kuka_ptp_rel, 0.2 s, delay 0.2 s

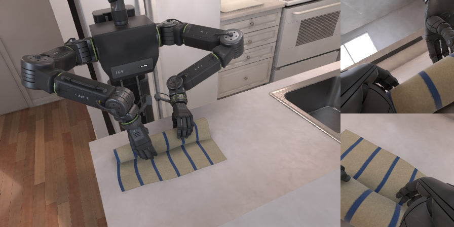R joints 107 29 -114 87 107 -59 64, 545 -61 51, -46 31 -83, 87 -2 -49, 71, tips 13 -2 105, 18 81 105, 3 82 105, -11 82 103, -23 80 90. L joints 91 40 -113 125 2 -66 119, 533 47 37, 47 -32 -82, -87 1 -50, 51, tips 14 -4 105, 18 -67 105, 3 -68 105, -11 -68 102, -22 -66 91. Torso joints 700. Base. Camera 1167 -177 643, -76 24 -60, 36 93 -8

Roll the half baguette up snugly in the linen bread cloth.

R: PTP_REL {A1 -5.56, A2 3.53, A3 0.58, A4 11.55, A5 -34.26, A6 -9.90, A7 18.95}
R: GRIP(76.3)
R: SET_little({little_x 0.1, little_y -1.0, little_z 1.6})
L: PTP_REL {A1 3.30, A2 -1.75, A3 0.18, A4 -6.62, A5 20.78, A6 4.29, A7 -10.78}
L: GRIP(35.0)
L: SET_middle({middle_x -0.4, middle_y 1.3, middle_z -0.5})
